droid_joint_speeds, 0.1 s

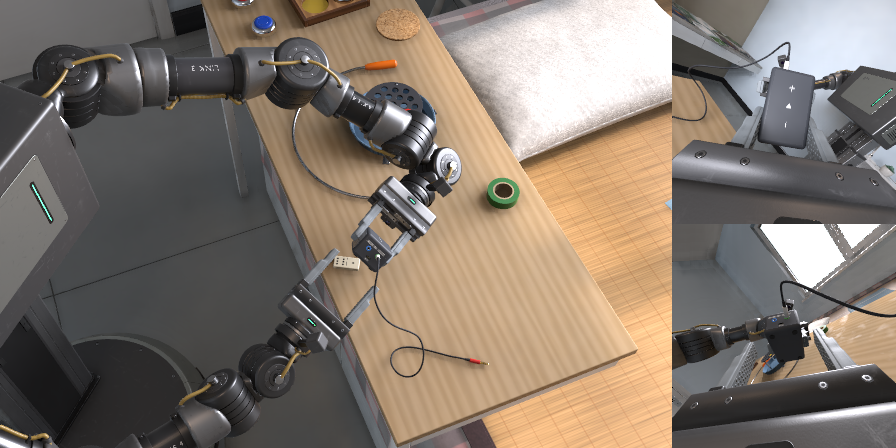R joints 43 -2 -67 73 -3 10 -114, 555 248 158, 30 94 18, 87 -20 -45, 79. L joints 69 46 -98 49 -20 99 -110, 561 322 139, -19 -98 5, -88 19 44, 55. Torso joints 707. Camera 835 -395 1381, -23 49 -84, 92 40 -2

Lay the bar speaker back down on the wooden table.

[0.00, 0.01, 0.00, 0.02, 0.00, 0.00, 0.00, 0.28, 0.01, 0.01, 0.00, 0.03, -0.01, -0.02, 0.00, 0.59, 0.000]
